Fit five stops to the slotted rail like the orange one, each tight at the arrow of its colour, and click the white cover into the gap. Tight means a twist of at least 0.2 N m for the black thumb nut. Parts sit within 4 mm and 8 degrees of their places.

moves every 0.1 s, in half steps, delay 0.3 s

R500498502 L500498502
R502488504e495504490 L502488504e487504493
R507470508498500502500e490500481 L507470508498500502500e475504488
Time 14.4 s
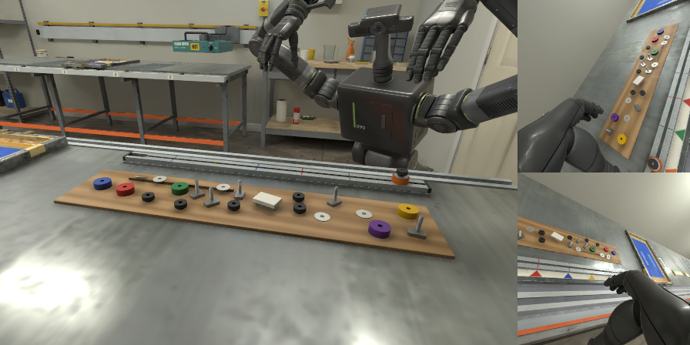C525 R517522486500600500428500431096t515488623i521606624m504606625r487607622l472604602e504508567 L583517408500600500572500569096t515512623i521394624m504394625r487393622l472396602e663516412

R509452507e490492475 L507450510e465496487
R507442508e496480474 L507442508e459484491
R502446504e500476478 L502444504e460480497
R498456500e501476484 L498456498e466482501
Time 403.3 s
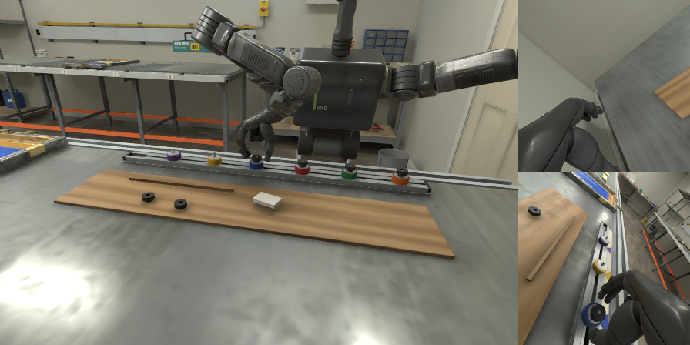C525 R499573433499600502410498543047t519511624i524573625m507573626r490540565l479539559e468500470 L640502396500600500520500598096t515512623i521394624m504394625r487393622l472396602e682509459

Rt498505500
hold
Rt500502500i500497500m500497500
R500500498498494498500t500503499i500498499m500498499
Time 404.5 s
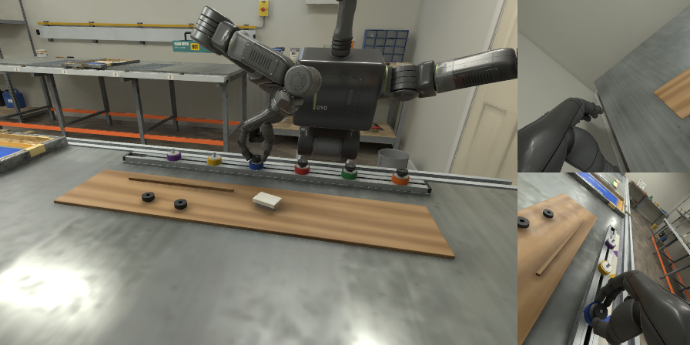C525 R499573432500600500406500533026t515526624i523568625m507568625r490540565l478539559e468499471 L640501396499600500520500598096t515512623i521394624m504394625r487393622l472396602e682509459

R500498504500410500500e457494541
R498498504500410500500
R498498502500414500500
R498500502500444500500
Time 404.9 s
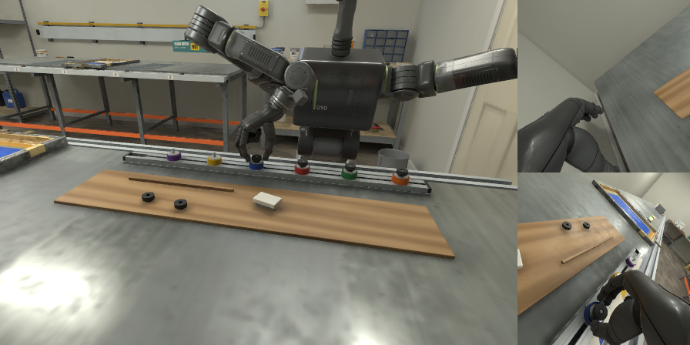C525 R499573432500600500403500476031t515524625i523569626m507569625r490540566l478539560e461499477 L640501396499600500520500598096t515512623i521394624m504394625r487393622l472396602e682509459

hold
R500498502
hold
hold
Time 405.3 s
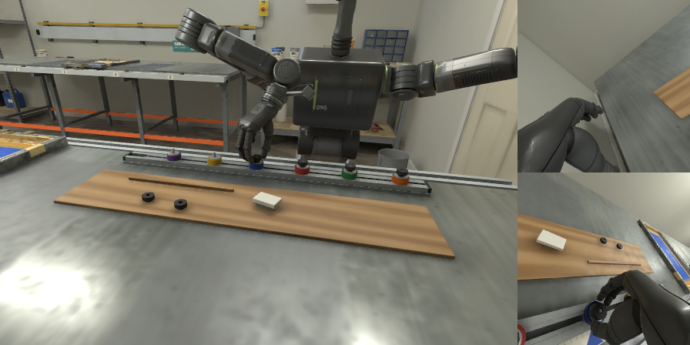C525 R499573432499600500421500439031t515524625i523569626m507569625r490540566l478539560e454500484 L640501396500600500520500598096t515512623i521394624m504394625r487393622l472396602e682509459

hold
R498498502500504498500t500505500i500496500m500497500
R498498502500508498500t500507500i500494500m500495500e506494498
R498498502500510500500t500507500i500494500m500495500
R498498500498510500500t500501500i500494500m500495500
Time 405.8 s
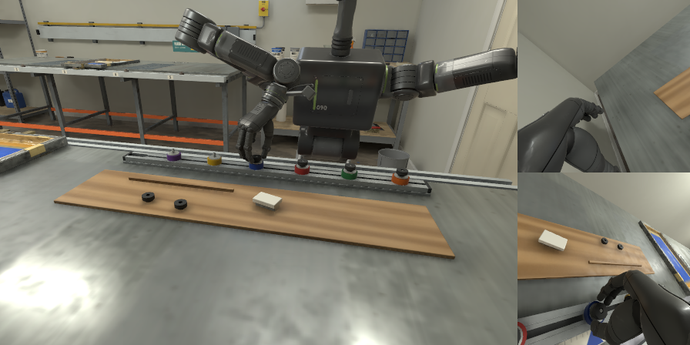C525 R499573432500600500420500439030t515524625i523569626m507569625r490540566l478539560e454500484 L640501396499600500520500598096t515512623i521394624m504394625r487393622l472396602e682509459

R498498500500514500500i500494500m500495500
R498498502500520500500t500501499i500499499m500495500
R500500502500536500500t501510498i500496499m500498499
R500500502500552500500t502521494i499492497m499494497r500500498l501500498
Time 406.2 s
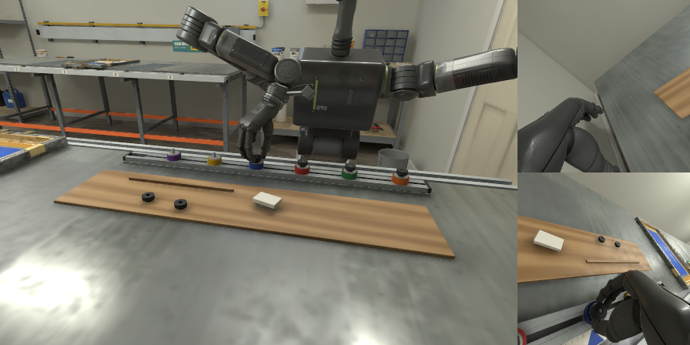C525 R499573432500600500416500445022t515526625i524563626m507564625r490540566l478539560e456499483 L640501396499600500520500598096t515512623i521394624m504394625r487393622l472396602e682509459

R500498502500562500500t503530490i498486496m499489494r500500497
R498498502500566500500t505531489i497485495m499485493l501500497e536498467
R496498502500566500500t507529489r500500497l501500497
R496498504500564500500t510529489r500500497
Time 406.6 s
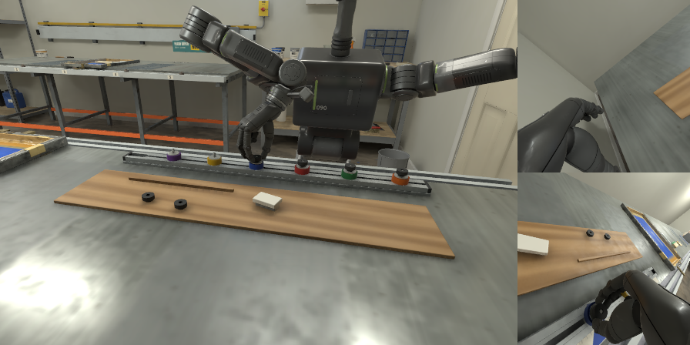C525 R499573432500600500404500471018t513529624i524561626m506563626r490540565l479539559e461499477 L640501396500600500520500598096t515512623i521394624m504394625r487393622l472396602e682509459

R496498506500564500500t513529489i497487495m499485493r500500497l500500498
R496498506502560500500t516529489r500500497l500500498
R498496504500540500500
R498498502500518500500t518529489i496486494r500501497l500501498
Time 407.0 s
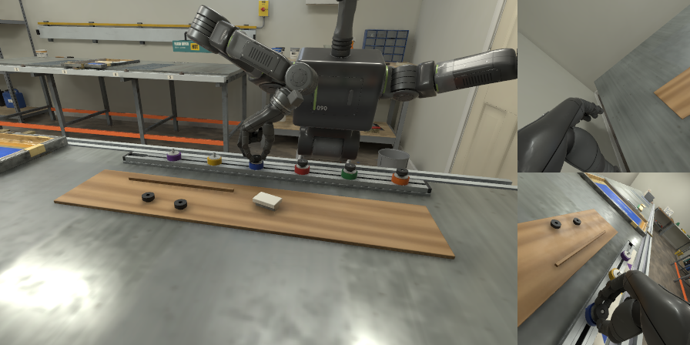C525 R499573432500600499401500515015t506531624i525559625m507563625r490540561l479539555e466499472 L640502396500600500520500598096t515512623i521394624m504394625r487393622l472396602e682509459

hold
Rt520529488l500501498
hold
Rt522529488r500501499l500501499
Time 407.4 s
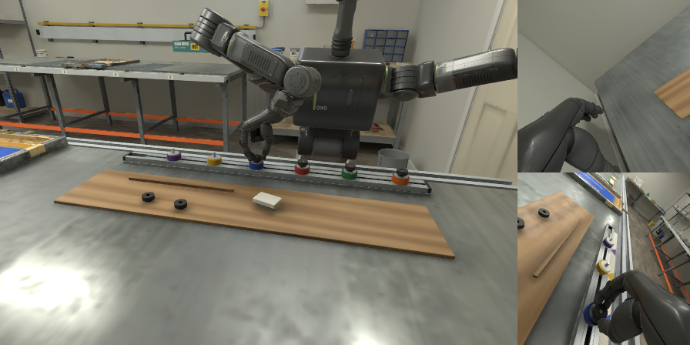C525 R499573432499600500408500538014t506531623i525559625m507562625r490540558l479540553e468500470 L640501396499600500520500598096t515512623i521394624m504394625r487393622l472396602e682509459

Rt516523493i497489496m499489495
R498496500500498498500t506508499i499496499m500496499
R498498500500494498500t499500500i500500499m500501500r500499501l500499501
R498498500500490500500t500499500i500501500m500501500
R498498502500490500500t501499500i500502500m500502500
R500498502500490500500t502498500i500502500m500502500
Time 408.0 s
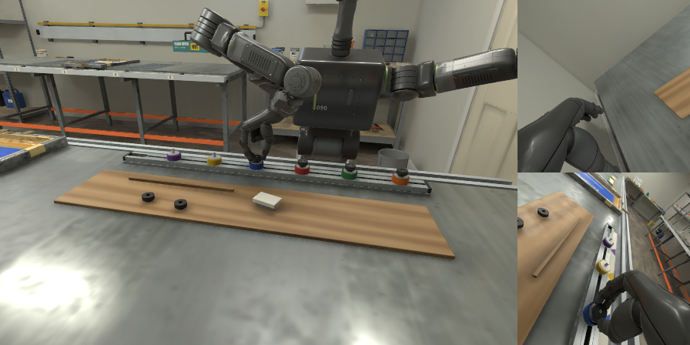C525 R499573433500600500407500537015t506530624i525560626m507562625r490542557l478541551e467500471 L640501396499600500520500598096t515512623i521394624m504394625r487393622l472396602e682509459

R498498502500484500500t503495500i500507500m500506500r500500501l501500501
R498498502500452500500t507493500i499508500m500506500r500500503l500500503e491488515
R498498502500414500500t507496500i499506500m500504500r500499504l500499503
R500498504500392500500t506499501
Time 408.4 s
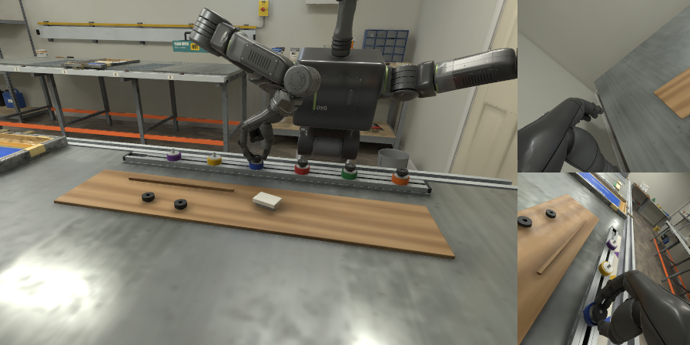C525 R499573432500600500404500529020t505528624i525562625m507565625r490540558l478540552e467500471 L640502396499600500520500598096t515512623i521394624m504394625r487393622l472396602e682510459

R500498504500390500500r500500505l500500502e440500557
R498498504500390498500t502501500m499500500l501500502
R498498504500396500500
R500498502498430500500t501500500l500500502
